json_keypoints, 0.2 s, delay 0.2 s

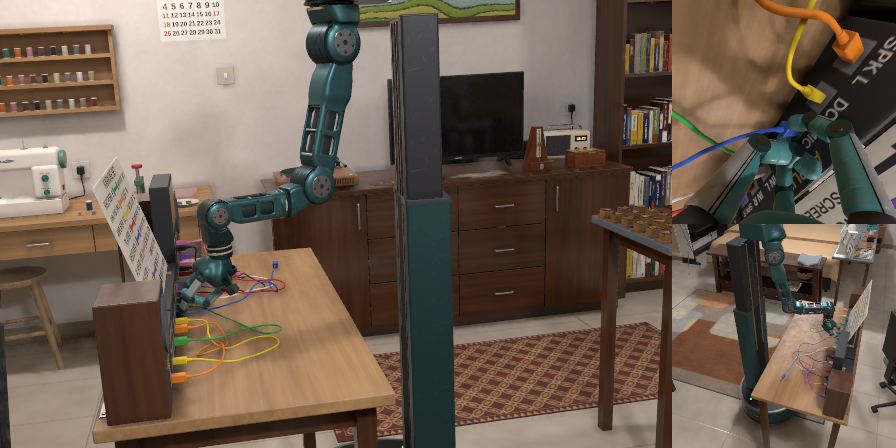R 463 151 38, 60 7 -80, 79 9 60, 23, tips 0 30 107, 13 7 150, -13 8 149. Base. Camera 182 1849 628, -4 -97 -23, -100 6 -5
{"arm": {"points": [390.9, 142.8, 133.7, 445.5, 148.9, 24.9, 479.8, 152.8, 50.8], "thumb": [0.0, 30.0, 106.7], "index": [12.7, 7.3, 149.5], "middle": [-13.0, 7.5, 149.5]}, "base": [0.0, 0.0, 0.000]}

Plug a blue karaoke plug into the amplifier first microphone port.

{"arm": {"points": [388.1, 142.9, 134.0, 437.0, 148.4, 20.9, 482.1, 153.5, 54.9], "thumb": [0.0, 29.9, 106.8], "index": [21.7, 12.3, 147.5], "middle": [-22.0, 12.5, 147.5]}}
